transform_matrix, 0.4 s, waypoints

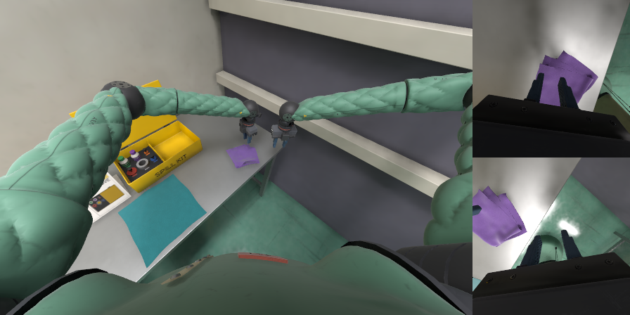R 681 -288 132, 0 0 -100, -5 -100 0, 39. L 785 -133 82, 0 0 -100, -90 -43 0, 29. Base. Head -5 52. Camera 141 -12 754, 61 -5 -79, -9 -100 0
right matrix: 0.999 -0.052 0.000 0.681 -0.052 -0.999 0.003 -0.288 0.000 -0.003 -1.000 0.132; gripper: 0.039
left matrix: 0.429 -0.903 0.002 0.785 -0.903 -0.429 0.002 -0.133 -0.001 -0.002 -1.000 0.082; gripper: 0.029
base: 0.000 0.000 0.000
head: -0.090 0.905

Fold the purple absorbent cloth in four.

right matrix: 0.999 -0.053 0.000 0.682 -0.053 -0.999 0.004 -0.287 0.000 -0.004 -1.000 0.132
left matrix: 0.393 -0.920 -0.002 0.785 -0.920 -0.393 0.004 -0.120 -0.004 0.001 -1.000 0.018
